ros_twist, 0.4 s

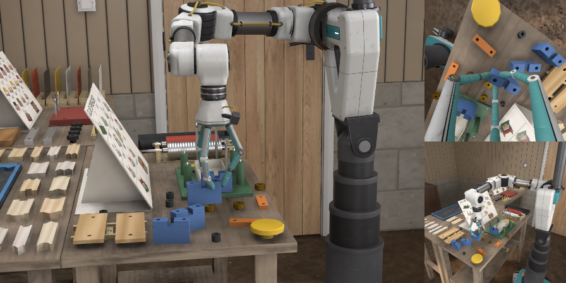R 424 218 92, 1 0 -100, 100 -2 1, 23, tips 0 -17 198, 16 9 199, -16 9 199. Base. Camera 630 1811 588, -12 -96 -24, -99 13 -2

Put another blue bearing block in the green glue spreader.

twist: {linear: {x: -0.025, y: -0.167, z: 0.153}, angular: {x: 0.00, y: -0.03, z: 0.00}}
gripper: {position: 0.008}
thumb: {thumb_x: 0.000, thumb_y: 0.000, thumb_z: 0.000}
index: {index_x: -0.004, index_y: -0.001, index_z: -0.002}
middle: {middle_x: 0.002, middle_y: 0.000, middle_z: -0.002}
cmd_vel: {linear: {x: 0.000, y: 0.000}, angular: {z: 0.000}}
